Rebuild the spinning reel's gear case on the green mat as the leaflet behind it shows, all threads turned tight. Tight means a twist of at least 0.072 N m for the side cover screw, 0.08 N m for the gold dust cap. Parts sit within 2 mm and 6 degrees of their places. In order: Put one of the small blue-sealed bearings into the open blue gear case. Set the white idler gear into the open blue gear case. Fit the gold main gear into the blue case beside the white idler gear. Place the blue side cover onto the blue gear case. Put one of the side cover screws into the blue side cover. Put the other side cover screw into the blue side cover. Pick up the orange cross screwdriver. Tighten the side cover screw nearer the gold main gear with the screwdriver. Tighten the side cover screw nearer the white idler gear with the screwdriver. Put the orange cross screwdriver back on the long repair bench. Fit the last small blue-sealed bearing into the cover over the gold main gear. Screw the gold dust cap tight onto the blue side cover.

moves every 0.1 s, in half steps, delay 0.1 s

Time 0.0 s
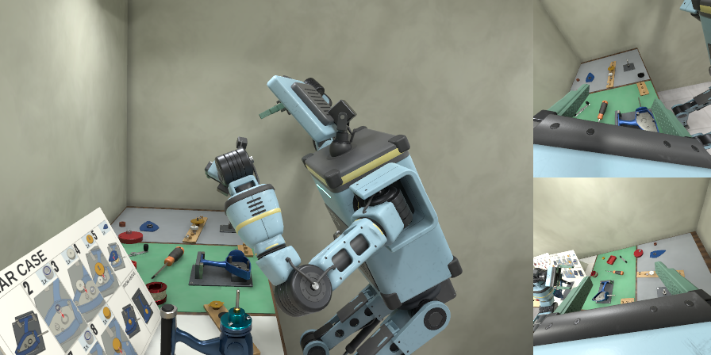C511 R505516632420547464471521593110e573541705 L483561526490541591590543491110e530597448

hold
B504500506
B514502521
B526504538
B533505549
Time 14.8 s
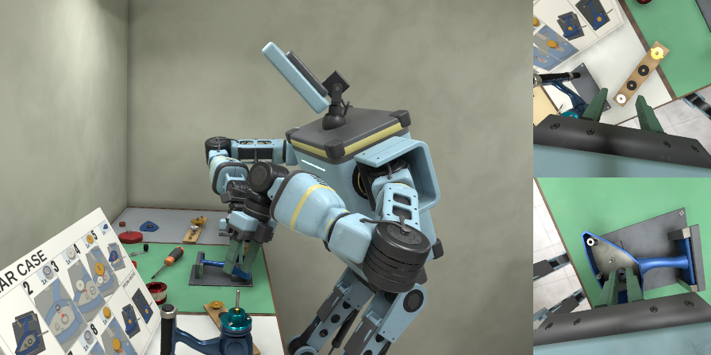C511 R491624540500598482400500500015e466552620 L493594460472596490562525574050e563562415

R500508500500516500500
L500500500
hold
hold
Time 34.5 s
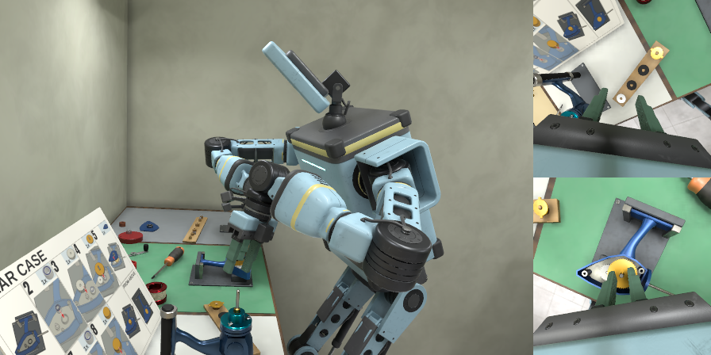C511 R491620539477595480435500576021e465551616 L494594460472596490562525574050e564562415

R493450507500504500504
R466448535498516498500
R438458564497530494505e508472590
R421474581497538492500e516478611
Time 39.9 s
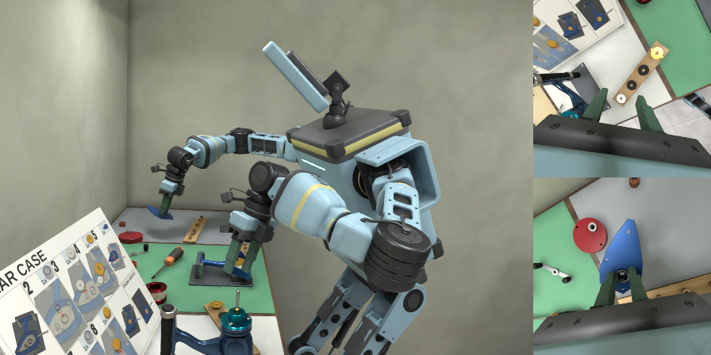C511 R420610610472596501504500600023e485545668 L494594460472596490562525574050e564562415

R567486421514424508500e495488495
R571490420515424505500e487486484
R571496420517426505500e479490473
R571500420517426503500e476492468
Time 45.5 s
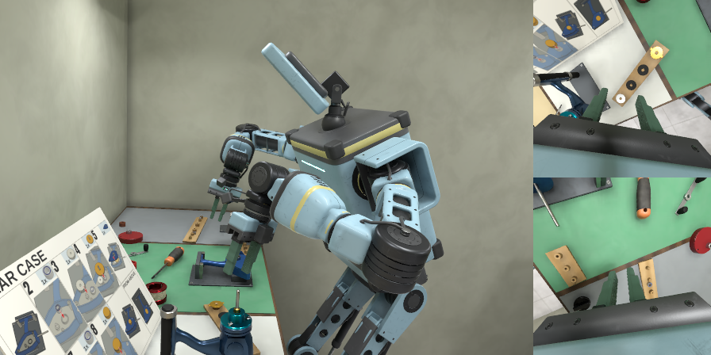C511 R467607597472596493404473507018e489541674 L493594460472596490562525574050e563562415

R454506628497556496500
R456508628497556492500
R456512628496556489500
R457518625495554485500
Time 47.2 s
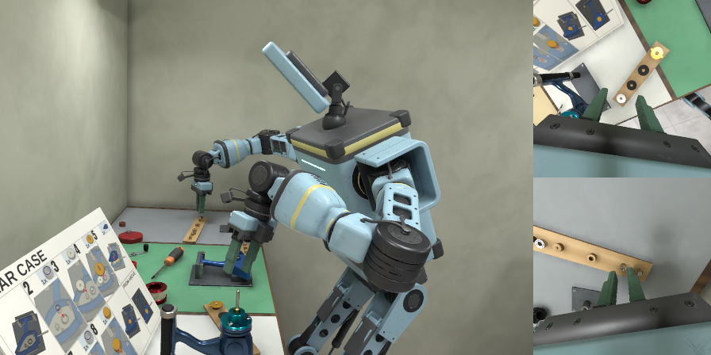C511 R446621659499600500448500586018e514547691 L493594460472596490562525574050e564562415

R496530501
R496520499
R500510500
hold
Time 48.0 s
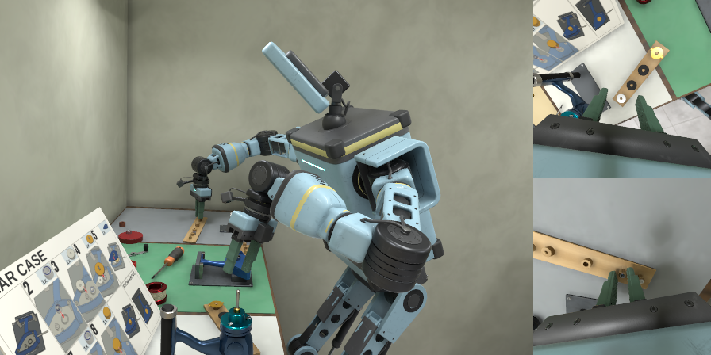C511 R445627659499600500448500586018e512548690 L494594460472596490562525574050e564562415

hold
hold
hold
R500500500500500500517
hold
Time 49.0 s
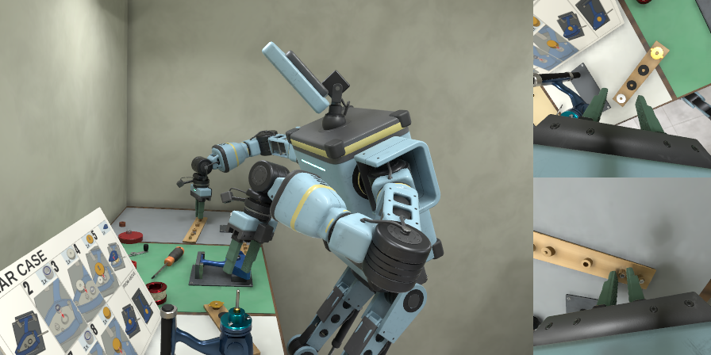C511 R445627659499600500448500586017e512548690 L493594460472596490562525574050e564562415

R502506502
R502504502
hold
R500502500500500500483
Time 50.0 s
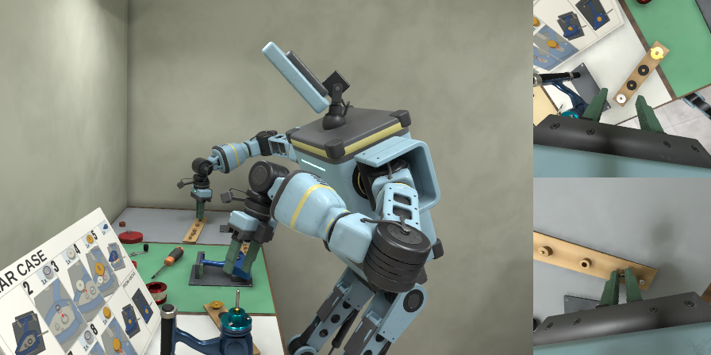C511 R445629659499600500448500586012e512548690 L493594460472596490562525574050e564562415

R500500500500500500505
hold
hold
hold
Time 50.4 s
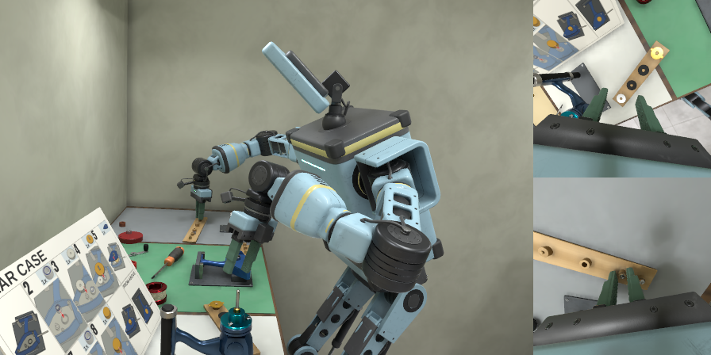C511 R445629659499600500448500586017e512548690 L493594460472596490562525574050e564562415

R500498500
R500496500
hold
hold
R500500500500500500483
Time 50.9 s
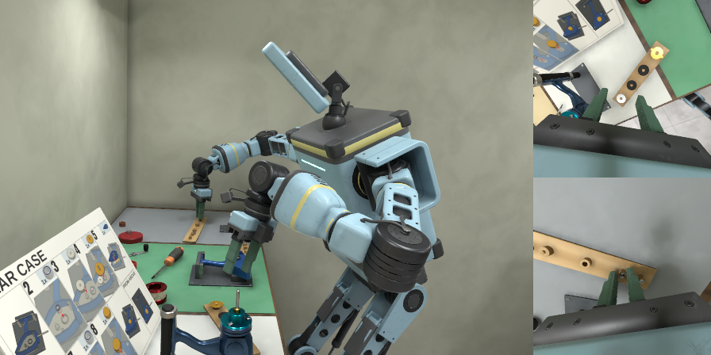C511 R445628659499600500448500586017e512548690 L493594460472596490562525574050e564562415

hold
hold
hold
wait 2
R500488500
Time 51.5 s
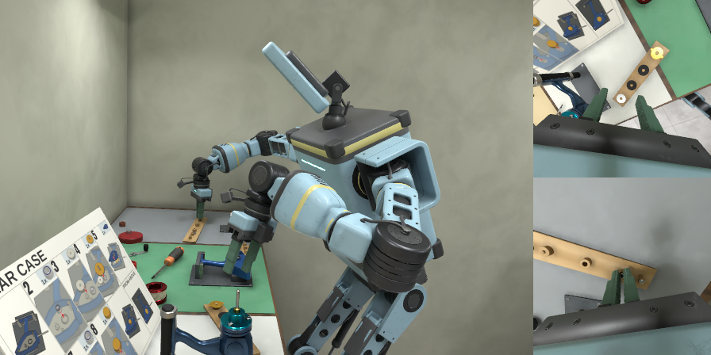C511 R445628659499600500448500586008e512548690 L493594460472596490562525574050e564562415

R502472498
R503458491500498502500
R506450479503494504500
R517450444504486513500
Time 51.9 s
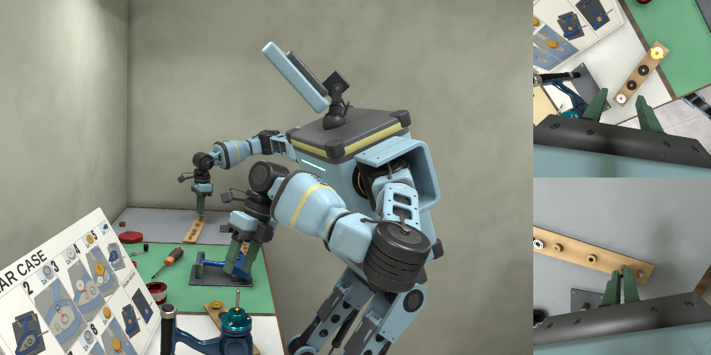C511 R446621658498600500447499585008e514547691 L493594460472596490562525574050e564562415

R525456410506478523500
R530460393508472525500
R533466389506470521500
R534474382503470518500
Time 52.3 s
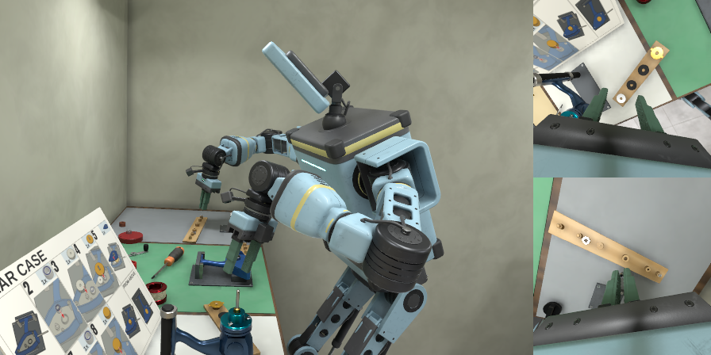C511 R452611638481598504435485574008e516546692 L494594460472596490562525574050e564562415

R536482382500470512500
R540488379499470506500e433490463
R540492379498470502500e422486451
R540494379498468500500e415488436
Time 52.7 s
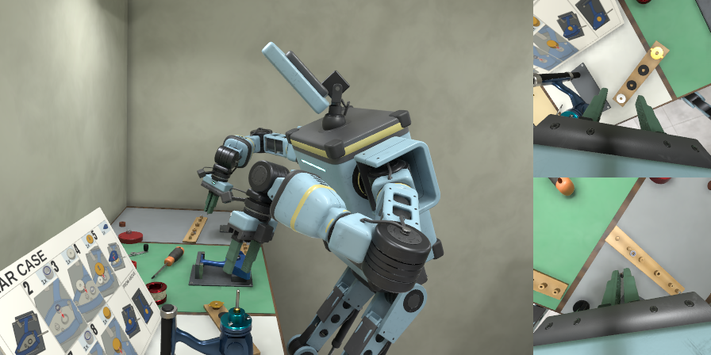C511 R459608615473596500423478559008e504546686 L494594460473596490562525574050e563562415

R541500379498468498500
R543502379497470496500
R544504381499470494500
R544506381502470489500e421494386
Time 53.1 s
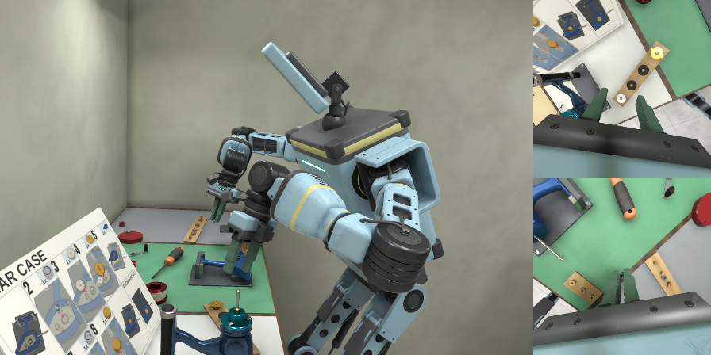C511 R470607585475596492409480537008e485544669 L493594460472596490562525574050e563562415

R544506382505470485500
R546508384509470482500
R547512388513470479500
R542512403513474479500e472506377
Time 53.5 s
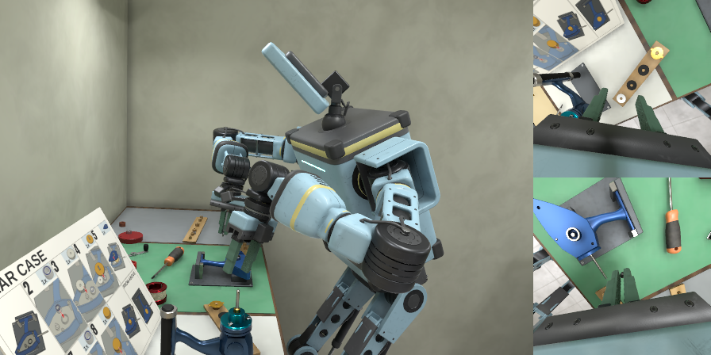C511 R480609560488599494402489514008e469544642 L493594460473596490562525574050e563562415

R535516423511478482500e486508397
R520526454506488489500
R507534484501496496500
R500522498
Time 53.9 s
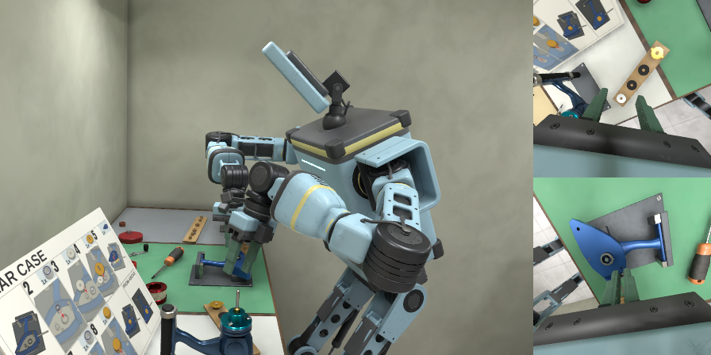C511 R486613546499600501400499501008e465546619 L494594460473596490562525574050e564562415

hold
hold
hold
hold
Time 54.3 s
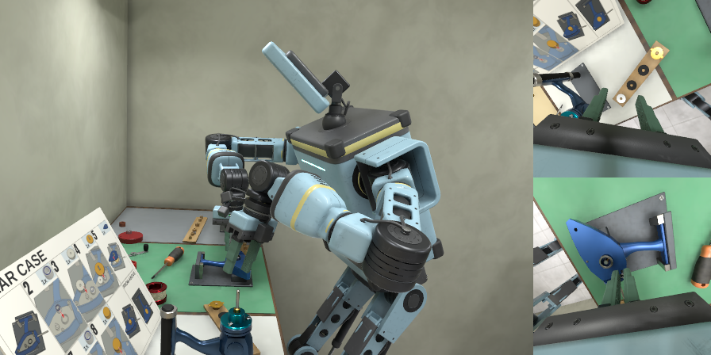C511 R486616546500600500400500500008e465548619 L493594460472596490562525574050e564562415

hold
R502510502
R502518502
R502518500
R500514500
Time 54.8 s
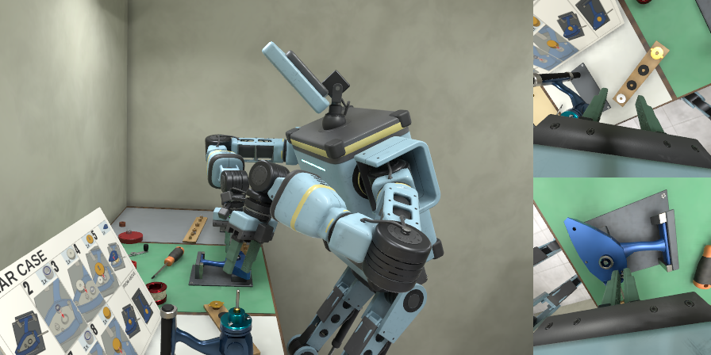C511 R486618546500600500400500500008e465549619 L494594460472596490562525574050e564562415

hold
hold
hold
R500500500
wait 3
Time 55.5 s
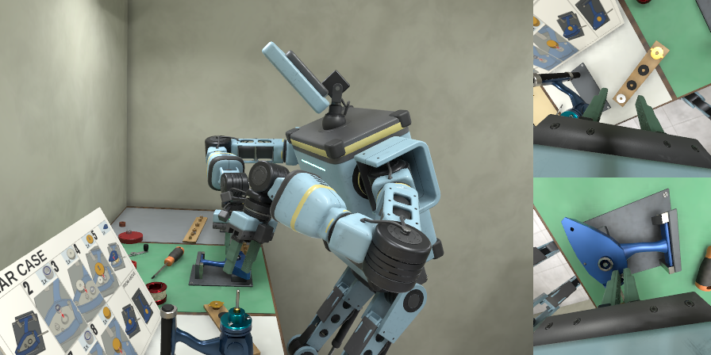C511 R486619546500600500400500500008e465550619 L494594460472596490562525574050e564562415

R500500500500500500510
hold
hold
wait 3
R500490500
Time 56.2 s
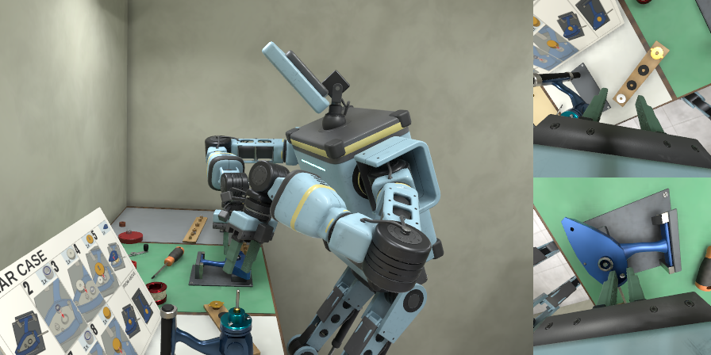C511 R486619546500600500400500500018e465550619 L493594460472596490562525574050e564562415

R498468502
R493452518496504503500
R479456554492514512500
R465468589489522518500
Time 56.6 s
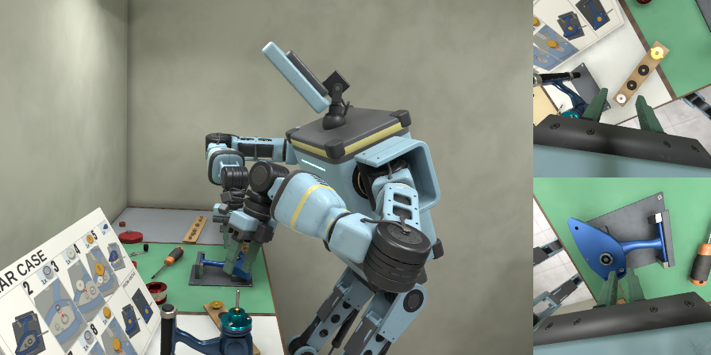C511 R485613547499600499400499502018e465547622 L493594460472596490562525574050e564562415

R458480609487526521500
R455490616489528520500e549490638
R457496615493528518500e560494632
R459496615496528513500e570498622
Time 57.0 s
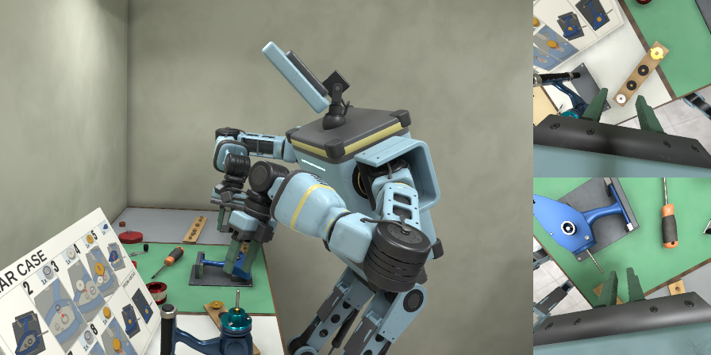C511 R477608570483598491403485521018e473544650 L493594460472596490562525574050e564562415

R460498617498528511500e581502612
R458498619499528508500
R461500623503528504500
R460500621504528501500
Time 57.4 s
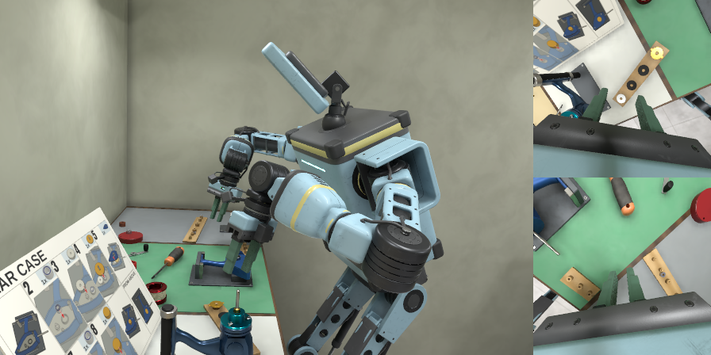C511 R469607592474596492411479539018e491544675 L493594460472596490562525574050e564562415

R462502620504528499500
R462504620504528497500
R464506618501528496500
R466510618501530492500
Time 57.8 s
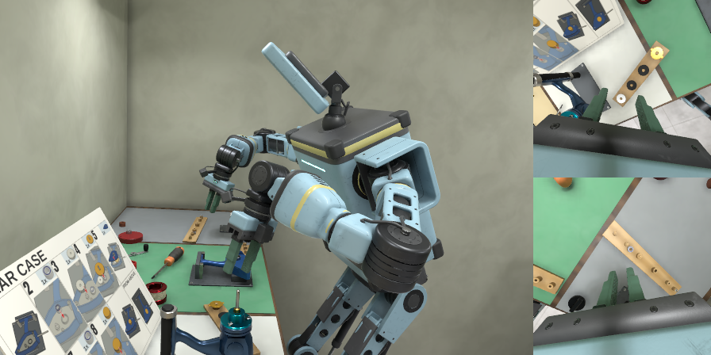C511 R459608622473596501422478559018e510546689 L494594460472596490562525574050e563562415

R466514618500530488500
R468518615497526484500
R469524611492526479500
R473528602492526477500
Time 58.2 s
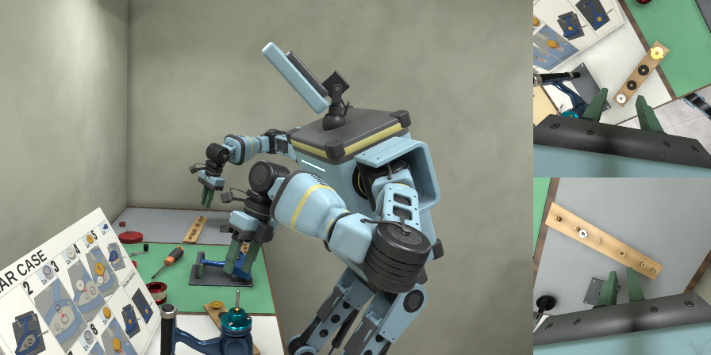C511 R452611647483598504435486575018e520547694 L494594460472596490562525574050e563562415

R477528587493522481500
R483528564496516487500
R492532534499508492500
R498530511
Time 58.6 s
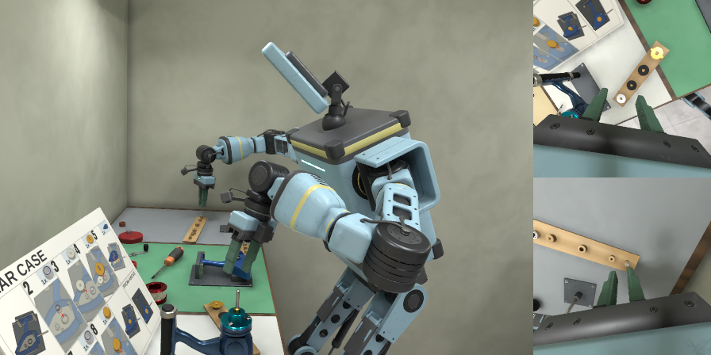C511 R447617667498600500448499585018e519547693 L493594460472596490562525574050e563562415

R498518500
hold
R500500500
hold
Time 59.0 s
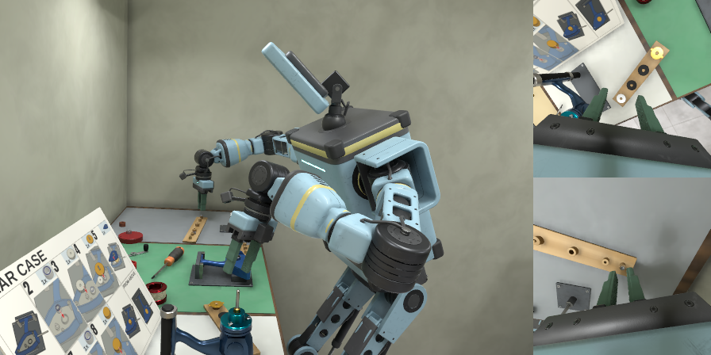C511 R446621668500600500448500586018e517547692 L493594460472596490562525574050e563562415

hold
R500518502
R500536502
R500534502
R500522502
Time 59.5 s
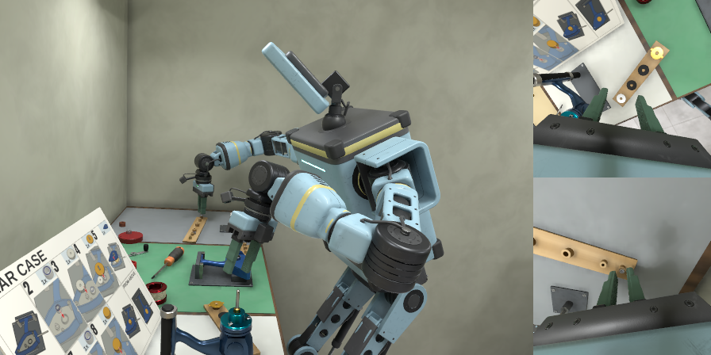C511 R446626668500600500448500586018e517548692 L493594460472596490562525574050e563562415

R500512500
hold
hold
R500498500500500500483
hold
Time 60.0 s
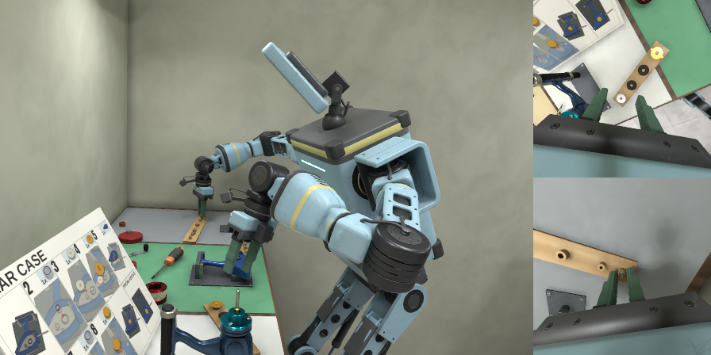C511 R446628668500600500448500586018e516548692 L493594460472596490562525574050e563562415

hold
hold
hold
hold
R500488500
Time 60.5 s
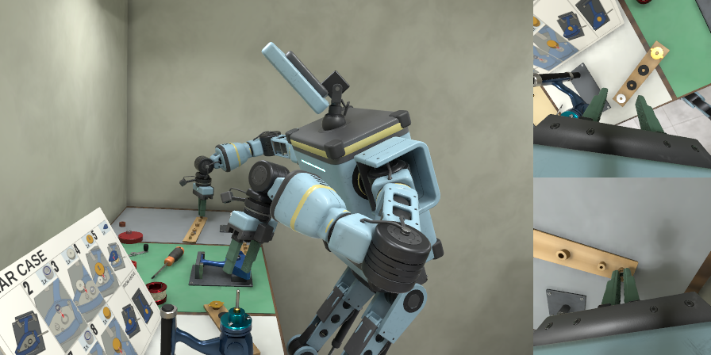C511 R446628668500600500448500586008e516548692 L493594460472596490562525574050e563562415

R502474498
R504458489500498502500
R508450476501496504500
R518454440504488511500
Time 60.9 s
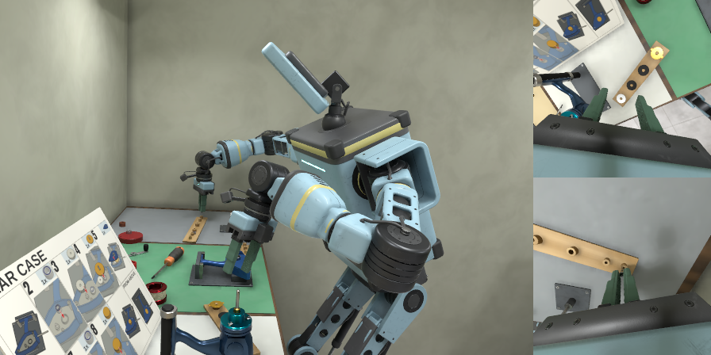C511 R447621667498600500447499585008e518548693 L493594460472596490562525574050e563562415

R530462405507482519500
R535466388506480521500
R536468382503478520500
R538474380503476516500
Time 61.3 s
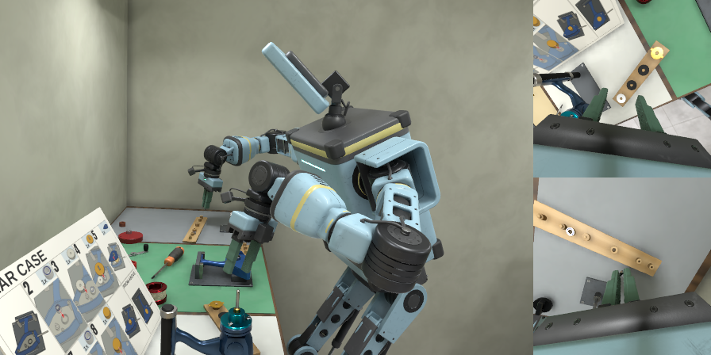C511 R453613646484599503438487577008e521546694 L494594460472596490562525574050e563562415

R538478380502476512500
R539484377499478508500
R541490377497478507500e426502462
R543494377494476503500e418498450
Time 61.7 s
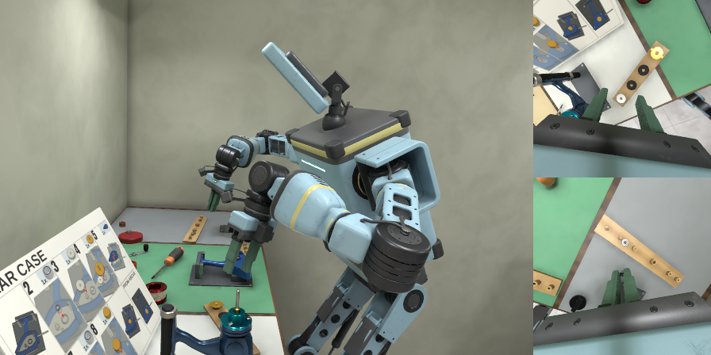C511 R461608622475597501428480566008e511548690 L494594460472596490562525574050e563562415

R543496377494476501500e412500440
R545500374494476499500e405504423
R545500376495476497500
R545500374495476497500
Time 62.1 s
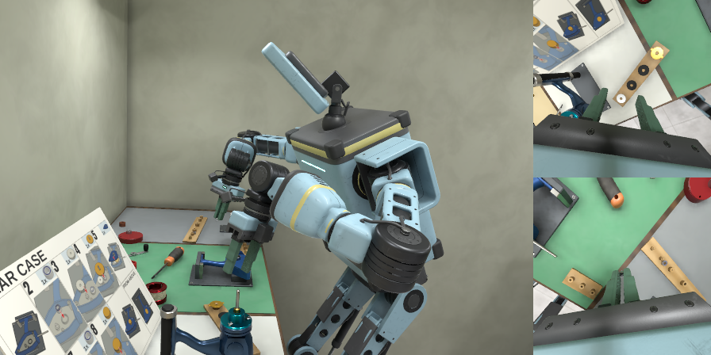C511 R472607592474596492416481551008e492548676 L494594460473596490562525574050e563562415

R547502374495476495500
R545504378499476492500e429506374
R545504378503476491500e439504363
R547504378505476491500e452506358
